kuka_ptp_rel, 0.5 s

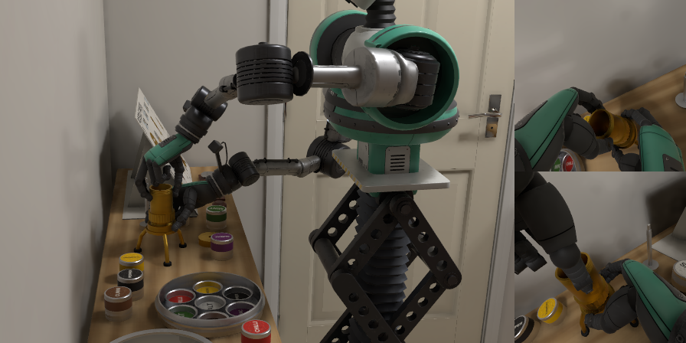R joints 1 13 -38 110 -28 -52 113, 477 0 73, 53 63 -57, 75 -66 -4, 59, tips 16 10 124, 25 81 125, 6 86 125, -10 43 56, -22 41 51. L joints 98 21 -111 104 53 -77 104, 480 7 148, 0 1 -100, -98 -20 0, 42, tips 15 -18 124, 24 -76 125, 6 -74 125, -10 -41 59, -21 -40 53. Torso joints 366. Base. Camera 462 1423 633, -13 -95 -30, -99 13 2

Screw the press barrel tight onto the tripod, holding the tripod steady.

R: PTP_REL {A1 -0.06, A2 0.06, A3 0.05, A4 0.03, A5 0.03, A6 0.07, A7 0.01}
R: GRIP(43.9)
L: PTP_REL {A1 5.40, A2 9.95, A3 -7.11, A4 -0.65, A5 16.61, A6 37.41, A7 -57.29}
L: GRIP(27.7)
L: SET_ring({ring_x 0.1, ring_y -0.7, ring_z -1.4})
L: SET_little({little_x -0.4, little_y -1.0, little_z -0.7})
